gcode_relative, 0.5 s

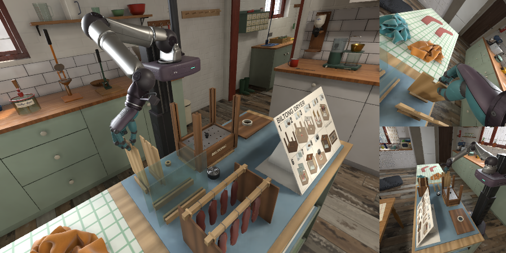R 395 -438 222, 0 0 -100, 0 -100 0, 0, tips 15 39 124, 24 53 126, 6 54 125, -10 41 58, -21 41 53. Base. Camera 956 -596 597, -68 53 -51, 65 76 -8

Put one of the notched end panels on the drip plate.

G91 G1 X-0.5 Y-0.3 Z4.0
M100 (ring) -0.4 1.5 -2.4
M100 (little) -0.3 0.9 -1.5
